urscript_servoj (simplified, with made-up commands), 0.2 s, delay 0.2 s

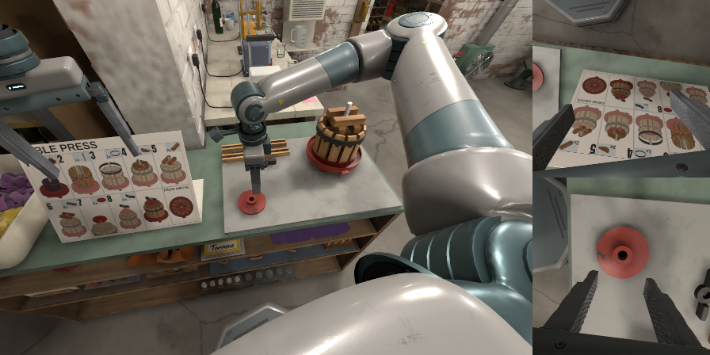R joints 103 40 -109 124 -87 76 13, 489 -177 128, -1 -1 -100, 94 -35 0, 62. L joints 112 35 -88 111 -68 97 -103, 520 144 334, 0 0 -100, 0 100 0, 128. Torso joints 667. Base. Camera 125 -33 608, 58 -28 -76, -44 -90 0
right: servoj([1.7974, 0.7048, -1.9014, 2.1723, -1.5266, 1.3345, 0.2209])
right: rq_move(132)
left: servoj([1.9539, 0.6174, -1.5354, 1.9334, -1.1879, 1.6968, -1.7955])
left: rq_move(0)
set_torso([0.667])
set_base([0.000, 0.000, 0.0000])

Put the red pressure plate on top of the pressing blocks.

right: servoj([1.7073, 0.6444, -1.9559, 2.1329, -1.6400, 1.2595, 0.2728])
left: servoj([1.9583, 0.6172, -1.5327, 1.9304, -1.1824, 1.7004, -1.7967])
set_torso([0.664])
set_base([0.000, 0.000, -0.0003])
